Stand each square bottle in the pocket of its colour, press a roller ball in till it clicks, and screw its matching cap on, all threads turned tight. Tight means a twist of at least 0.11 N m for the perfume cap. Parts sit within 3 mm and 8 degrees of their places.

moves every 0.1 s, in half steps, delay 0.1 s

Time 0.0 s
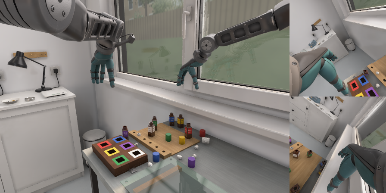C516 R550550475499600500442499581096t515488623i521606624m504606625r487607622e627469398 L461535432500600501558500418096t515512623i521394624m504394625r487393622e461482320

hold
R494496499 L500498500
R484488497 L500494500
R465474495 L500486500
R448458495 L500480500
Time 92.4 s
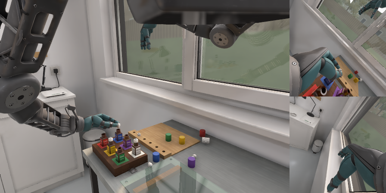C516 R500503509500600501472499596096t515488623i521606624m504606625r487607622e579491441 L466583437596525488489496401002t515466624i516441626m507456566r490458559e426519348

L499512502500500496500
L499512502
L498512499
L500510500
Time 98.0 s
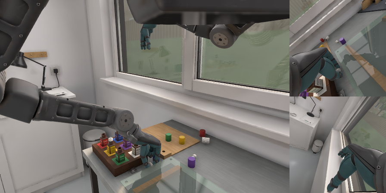C516 R501503509500600501472499596096t515488623i521606624m504606625r487607622e579491441 L503605397500600500415501448005t515468625i516439626m506457574r490460566e419515336

L498498499t500493497i501508497m500500498r500500498
L498486499t501489496i502512495m500500497r500500497
L500470500496498498500t501488496
L497448501490490493500t501487496i502511496m500500497r500500497
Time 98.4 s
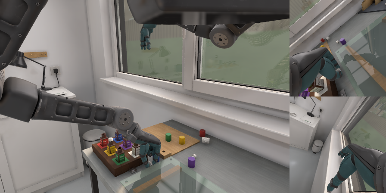C516 R501503509500600501472499596096t515488623i521606624m504606625r487607622e579491441 L503602397501600500415500448003t515467624i516441625m506456572r490460564e418514335

L489430504479478489500m500500497r500500497
L477422507464462478500m500500497
L467422510454448466500t501488497m500500497r500500497
L457432509449440456500
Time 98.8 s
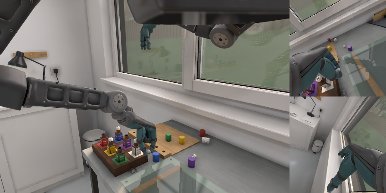C516 R501503509500600501472499596096t515488623i521606624m504606625r487607622e579491441 L500589397514598483426498432003t515467624i516441625m506456569r490460561e413509335

L450444504452438450500m500500497r500499497
L445462502458438447500e473456453
L443472501465438445500m500500497r500499498e496478429
L447486496471442446500e518498414
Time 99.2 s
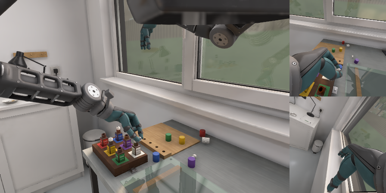C516 R500503509500600501472499596096t515488623i521606624m504606625r487607622e579491441 L490577398561573470465491407003t515467624i516441625m506456565r490459557e406498325

L452494494479444449500e530510417
L456502496484446447500t502488496m500499498r500499499
L456508496489440441500
L454516491493434436500
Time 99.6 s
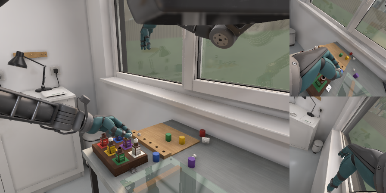C516 R500503509500600501472499596096t515488623i521606624m504606625r487607622e580491441 L482575398588545488494485401004t515467624i516441625m507455563r490458556e411500312

L460522487499432438500
L468526488504440447500e649564434
L478530495506458461500e630556468
L488532497504474476500e596544496
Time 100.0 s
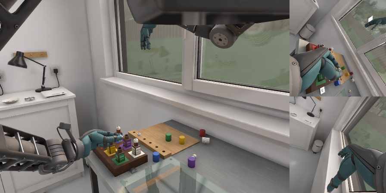C516 R500503508500600500472499596096t515488623i521606624m504606625r487607622e579491441 L474579397595507529530480407004t516467624i516441625m507455563r490457556e435512295

L493526501e553528508
L497520501e529518508
L501510503500500500500e510510507
L502504501
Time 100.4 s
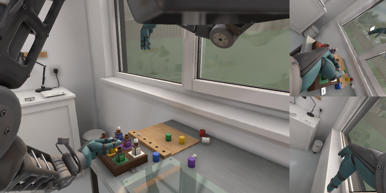C516 R501503509500600501472499596096t515488623i521606624m504606625r487607622e579491441 L473584397593500536536478409004t516467624i516441625m507455563r490457556e449519295

hold
hold
hold
L502502501501500498500
L502504501502500495500e516510507
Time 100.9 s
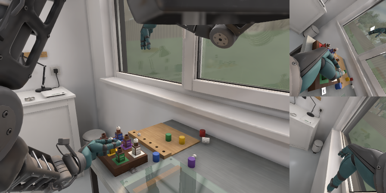C516 R501503509500600501472499596096t515488623i521606624m504606625r487607622e579491441 L473584397593500536536478409004t516467624i516441625m507455563r490457556e449519295

L502506501e521512507
L502508501e517508505
L499508502e510506507
L499510502
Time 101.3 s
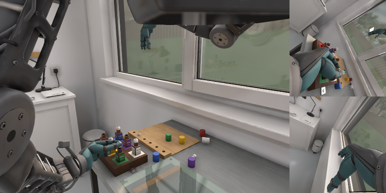C516 R501503509500600501472499596096t515488623i521606624m504606625r487607622e579491441 L473585398593497536535478409004t516467624i516441625m507455563r490457556e452520296

L500510500
L501510498
L500508500
L500506500
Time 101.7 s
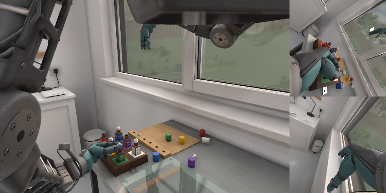C516 R501503509500600501472499596096t515488623i521606624m504606625r487607622e579491441 L473587398593497536535479409004t516467624i516441625m507455563r490457556e453521297

hold
hold
hold
hold
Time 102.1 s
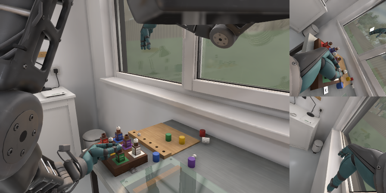C516 R501503509500600501472499596096t515488623i521606624m504606625r487607622e579491441 L473587398593498536535478409004t516467624i516441625m507455563r490457556e453522298

hold
Lt501494498i501506498
Lt500501500i500501500
Lt500502500i500498500
L500498500t500504500i500496500
L500488500t500507500i499492500m500500502r500501502
L502472501499500502500m500503504r500501505
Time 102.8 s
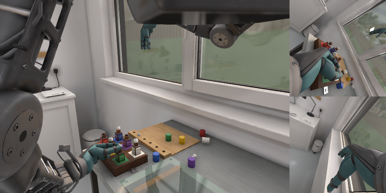C516 R501503509500600501472499596096t515488623i521606624m504606625r487607622e579491441 L473587398593498536535478409007t515469624i516439625m507455563r490457556e453522298

L511452500496500514500t500504500m500500505r500503506
L524440504492502529500m500502506r500502506
L543444506485502544500m500500507r500501505
L560456509483502554500
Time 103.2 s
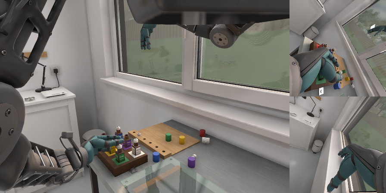C516 R501503509500600501472499596096t515488623i521606624m504606625r487607622e579491441 L476578398593512535537480409016t515475624i515431626m507457569r490460563e449513287

L563468510485502550500m500499504
L552478512490500537500r500500501
L546486516496500524500
L539492511496500520500e372468597
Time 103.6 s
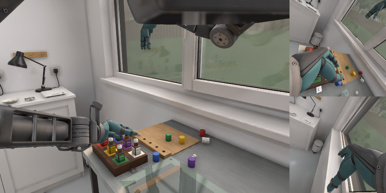C516 R501503509500600501472499596096t515488623i521606624m504606625r487607622e580491441 L487573399585541532542483411016t515475624i515431626m507457574r490460565e434505288

L533496506493500521500e387470608
L526500501490498522500
L539504502490498524500
L571508507486498537500
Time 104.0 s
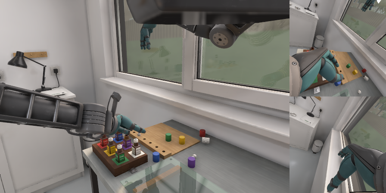C516 R500503509500600501472499596096t515488623i521606624m504606625r487607622e579491441 L495573401577556530545486412016t515475624i515431626m507457574r490460566e413501309

L600512516480500550500
L619520517475500557500e603616565
L624530517472498560500
L620536516472496560500
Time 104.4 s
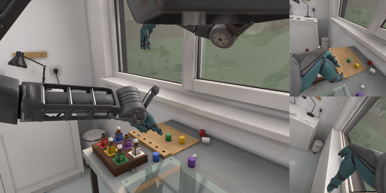C516 R500503509500600501472499596096t515488623i521606624m504606625r487607622e579491441 L511576403556579523549491413016t515475624i515431626m507457574r490460566e423515320

L614538519472494560500
L605544520471494561500
L601550518469492561500
L588550514472492549500e657502591
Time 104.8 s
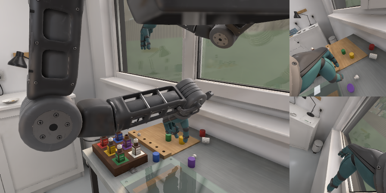C516 R500503509500600501472499596096t515488623i521606624m504606625r487607622e579491441 L533585406517598507555496417016t515475624i515431626m507457574r490460566e460533334

L569548513480494535500e616486584
L537542510489496521500e569486552
L516532503
L505520498
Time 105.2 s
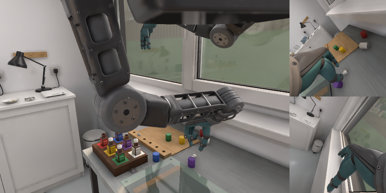C516 R501503509500600501472499596096t515488623i521606624m504606625r487607622e579491441 L546594408489599493559500419016t515475624i515431626m507457574r490460566e486532349

hold
hold
hold
hold
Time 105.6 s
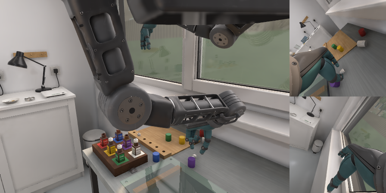C516 R501503509500600501472499596096t515488623i521606624m504606625r487607622e579491441 L547597408489599492559500420016t515475624i515431626m507457574r490460566e487532349

L498506504500496500500
L497512507500492500500e504496515
L496518509500492500500e505496518
L495514507
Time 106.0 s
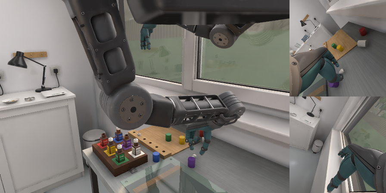C516 R501503509500600501472499596096t515488623i521606624m504606625r487607622e579491441 L547598409489599492562500422016t515475624i515431626m507457574r490460566e488532350

L498506499500498500500
hold
L500500500
hold
Lt500495500i500506500
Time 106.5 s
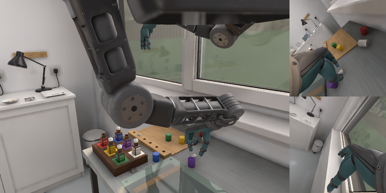C516 R501503509500600501472499596096t515488623i521606624m504606625r487607622e579491441 L546600409489599492563500423016t515475624i515431626m507457574r490460566e488532351

hold
Li500507500e496498509
Lt500496500i501507500
Lt500496500i501507500
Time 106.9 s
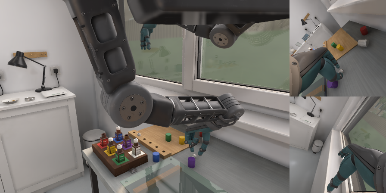C516 R501503509500600501472499596096t515488623i521606624m504606625r487607622e579491441 L546600409489599492563500423007t515470624i515439626m507456574r490460566e488531353

Li501507500
Lt500496500i501507500
Lt500496500i501506499
L500498500t499496500
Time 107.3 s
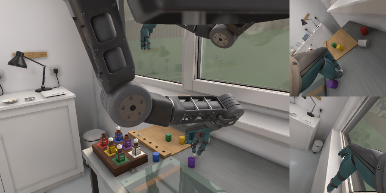C516 R501503509500600501472499596096t515488623i521606624m504606625r487607622e579491441 L546600409489599492563500423000t516465624i517447626m507456574r490460566e488531353

L500488500t499496500
L496476500502502496500t500495500
L479466502511506485500t500495500
L457460503520512474500t500495500e410518447
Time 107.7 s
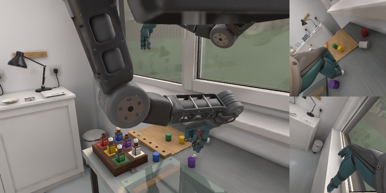C516 R501503509500600501472499596096t515488623i521606624m504606625r487607622e579491441 L545596410494600494562500421000t515461625i517448625m507456574r490460566e483532351

L426458505527516464500t500496499i500504499e370514423
L405458506530520456500t501495498i501506498m500500498r500499498
L390460513529520454500i501506498m500500497r500500497
L380462515526518455500m500500497
